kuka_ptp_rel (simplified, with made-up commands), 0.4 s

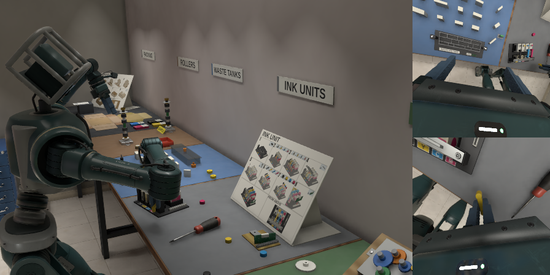R joints 78 44 -84 128 -99 93 31, 337 -131 79, 0 1 -100, 79 -61 -1, 9. L joints -1 85 47 121 109 -111 35, 316 387 319, 33 -16 -93, -2 -99 16, 110. Torso joints 368. Base. Camera -49 -1510 703, 38 89 -27, 92 -40 -4

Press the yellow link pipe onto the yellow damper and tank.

R: PTP_REL {A1 3.02, A2 -17.05, A3 0.58, A4 -13.27, A5 1.85, A6 2.19, A7 21.95}
R: GRIP(0.0)
L: PTP_REL {A1 0.01, A2 -0.02, A3 0.00, A4 0.10, A5 0.00, A6 0.01, A7 0.07}
